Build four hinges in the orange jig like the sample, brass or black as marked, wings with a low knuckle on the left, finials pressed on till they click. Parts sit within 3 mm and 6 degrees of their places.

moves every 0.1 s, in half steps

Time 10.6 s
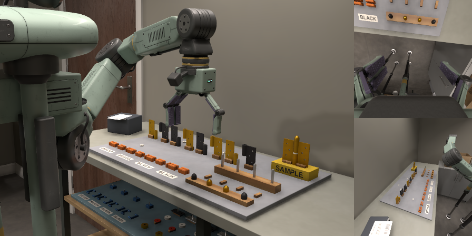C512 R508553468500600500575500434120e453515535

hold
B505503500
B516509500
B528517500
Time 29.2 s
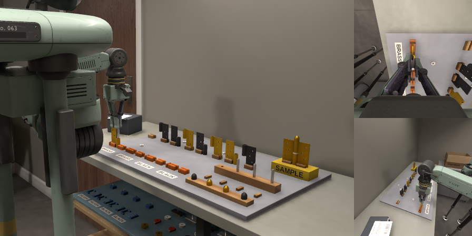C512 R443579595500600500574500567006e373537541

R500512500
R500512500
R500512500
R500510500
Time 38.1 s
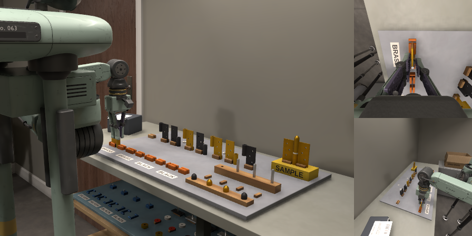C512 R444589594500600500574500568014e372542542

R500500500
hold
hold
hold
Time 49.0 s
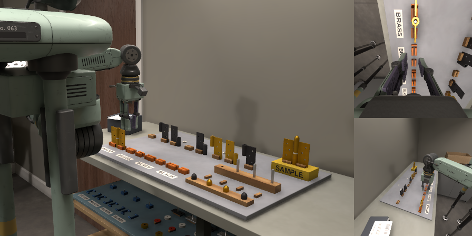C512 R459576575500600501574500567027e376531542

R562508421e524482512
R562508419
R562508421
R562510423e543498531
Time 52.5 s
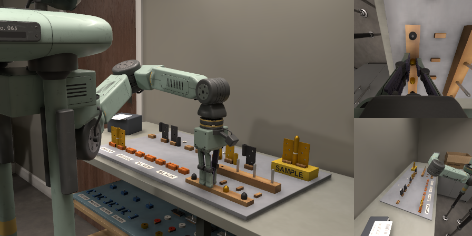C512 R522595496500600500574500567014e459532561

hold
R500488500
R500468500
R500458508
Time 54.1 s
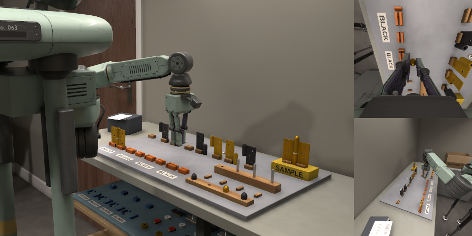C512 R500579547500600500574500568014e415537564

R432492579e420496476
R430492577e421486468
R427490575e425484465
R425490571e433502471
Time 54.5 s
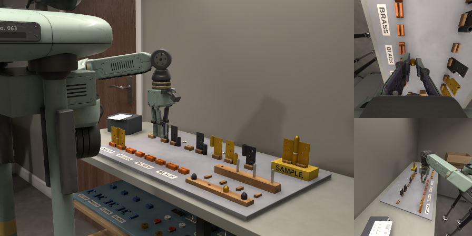C512 R484578564500600500574500567013e397535558

R425492571e439510473
R423492568e441486461
R421492564e445484459
R417492562e451500467
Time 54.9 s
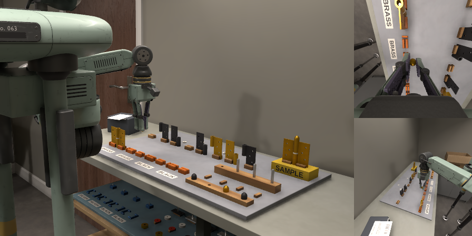C512 R466576579500600500574500567013e384534550

R417494562
R419496558e463494467
R423496554e469478463
R437496543e477488474
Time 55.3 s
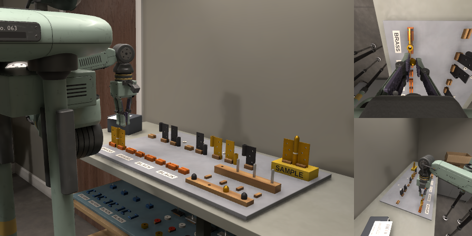C512 R448575591500600500574500567013e376534543

R457500529e486500488
R480504516
R492506506
R498506500
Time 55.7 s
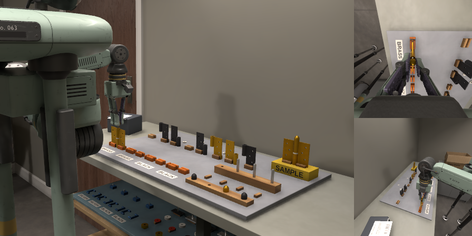C512 R444576594500600500574500567014e374534541

hold
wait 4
R500502500
R500504502
R500508502
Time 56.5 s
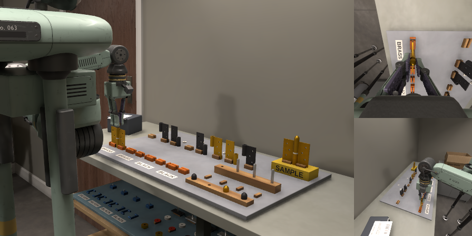C512 R444576594500600500574500567014e373535541

R500510500
R500512500
R500510500
hold
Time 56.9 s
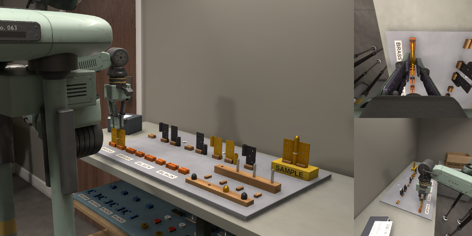C512 R444579594500600500574500568013e373536541

R500502500500500500510
R500502500500500500506
hold
hold
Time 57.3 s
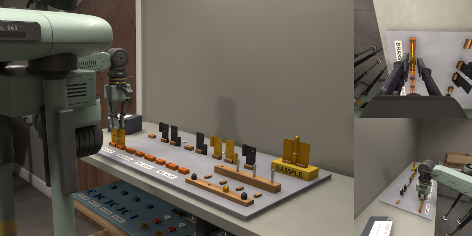C512 R444579594500600500574500568020e373536541

hold
hold
R500480500
R500462500500500500480
R500472500
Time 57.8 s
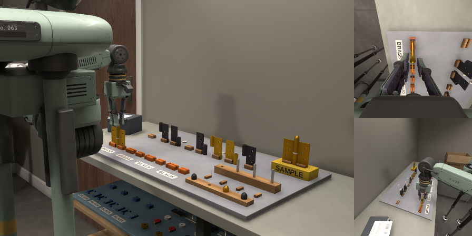C512 R444575594500600500574500567018e374534541

hold
R500500500
hold
hold
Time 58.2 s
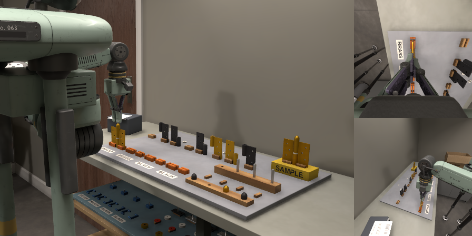C512 R444574594500600500574500567000e374533541

hold
R500508500
R500514500
R500516500
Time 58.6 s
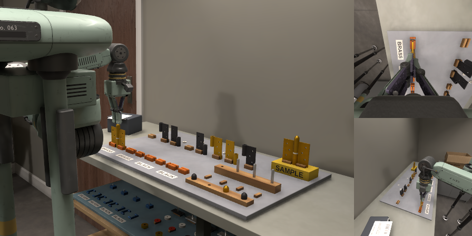C512 R444575594500600500574500567000e374534541

R500518500
R500524500
R500528500
R500530500
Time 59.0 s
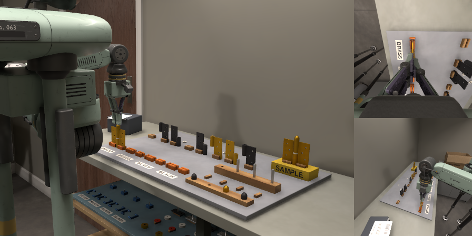C512 R444575594500600501574499568000e373535541

hold
hold
R500518500
R500506500496500500518
R500492502
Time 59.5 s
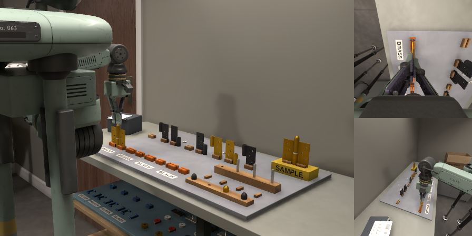C512 R444575594500600500574500568000e373535541

R502480500
R510476494
R524482488
R546490481
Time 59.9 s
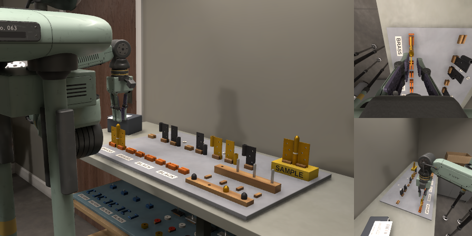C512 R448571592500600500574500568018e375532542

R569494473
R583496468
R585498466
R587500464
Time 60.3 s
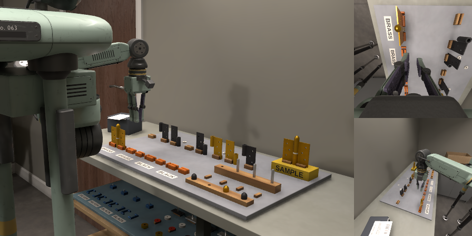C512 R466570585500600500574500568018e384529547

R589502464
R587502466
R589502464e564480523
R585502466
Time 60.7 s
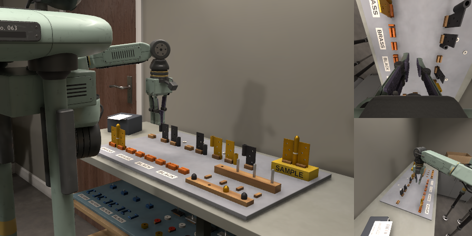C512 R485571578500600500574500568018e398525554

R585502466
R589502464e575516533
R587502464e577520532
R587504466e576504519
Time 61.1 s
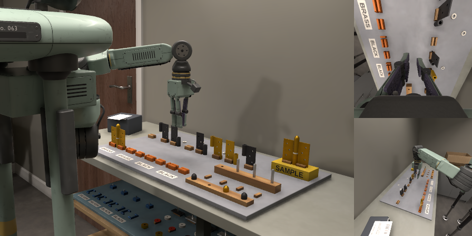C512 R505571570500600500574500568018e414526560

R587502466e580494512
R587504464
R587506466
R587506466
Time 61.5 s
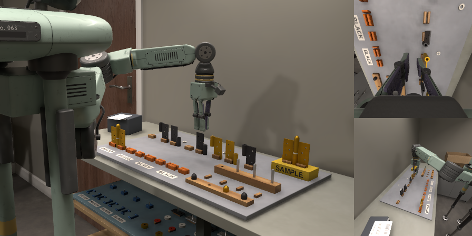C512 R524572562500600500574500568018e432525562

R587506464
R583510466
R575512469
R554518477
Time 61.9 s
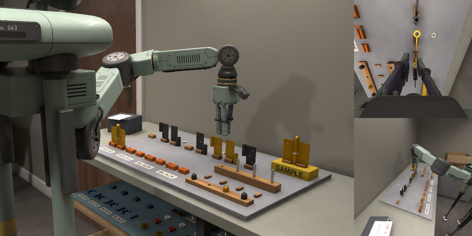C512 R541574555500600500574500568018e450525560

R532524487
R514532494
R504540498
R500536500
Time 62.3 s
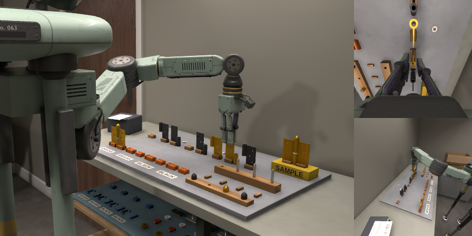C512 R544582554500600500574500568018e454529561

R500528502
R498514500
hold
hold
hold
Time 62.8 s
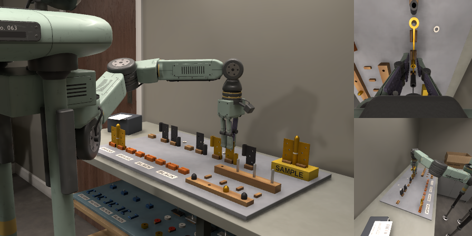C512 R544585554500600500574500568018e454530561

hold
R502500500
R502500502500500500482
hold
R500500500
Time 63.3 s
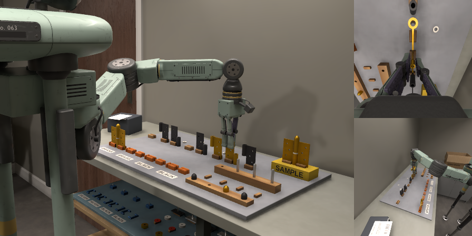C512 R544585554500600500574500568009e454530561

hold
hold
hold
hold
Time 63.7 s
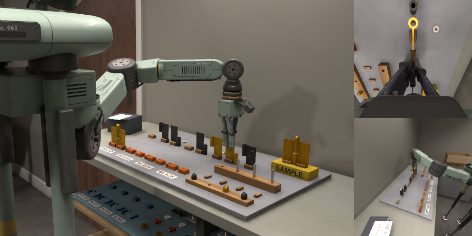C512 R544585554500600500574500568002e454530561

hold
R500496500
R500484500
R500470500
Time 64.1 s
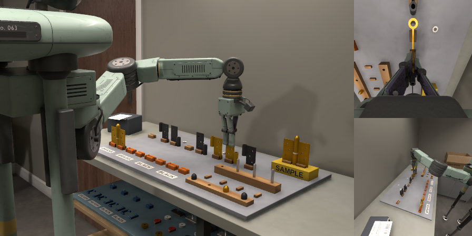C512 R544582554500600500574500568002e454530561

R500460500
R498460500
R488468502
R474480507
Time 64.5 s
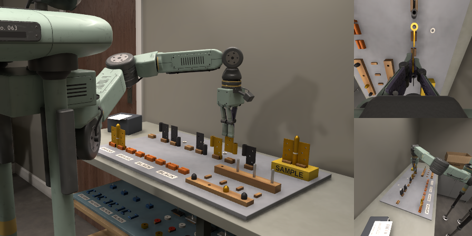C512 R542575555500600500574500568002e453526560

R450488515
R428494521
R413498526
R409500526
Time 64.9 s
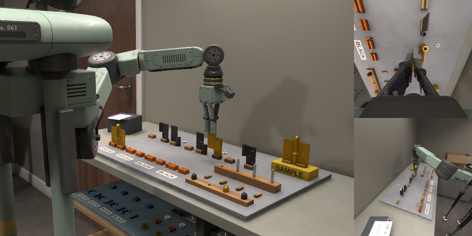C512 R526574559501600500574499568002e439525562

R405504526
R407504526
R405504528500500502500
R407506526
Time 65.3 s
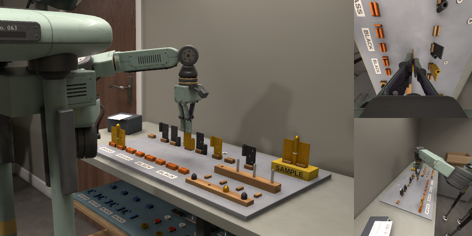C512 R506575565501600500574499568002e419527561

R405506526
R407506526
R407506526
R407506526
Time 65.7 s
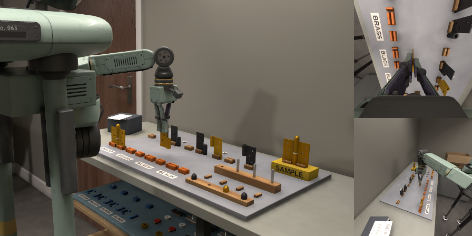C512 R485576570501600500574499568002e399531557

R405506528e423514466
R409506526e431514465
R414506524e433516463
R422506522
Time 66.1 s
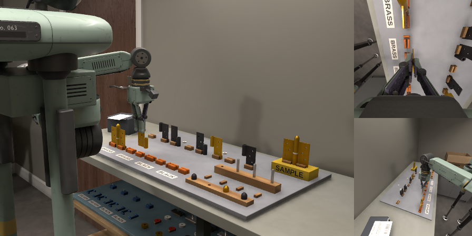C512 R465578576501600500574499568002e383535549

R442506517
R466506511
R486508506
R494508502
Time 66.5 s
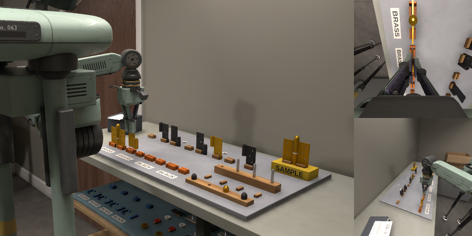C512 R458580578500600500574500568002e376537545

hold
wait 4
R502500498
R502502498
R502504498
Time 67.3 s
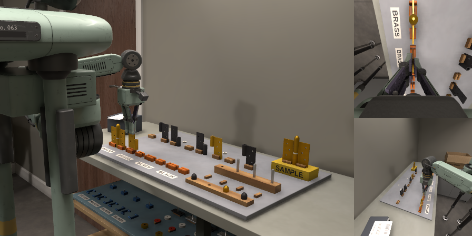C512 R459580578500600500574500568002e376537545

R500508500
R500510500
R500510500
R500510500
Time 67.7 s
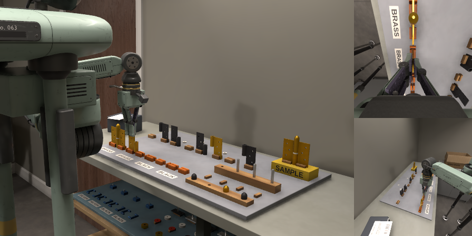C512 R459582578500600500574500568002e376538545

R500510500
R498510502
R498508502
R500504500
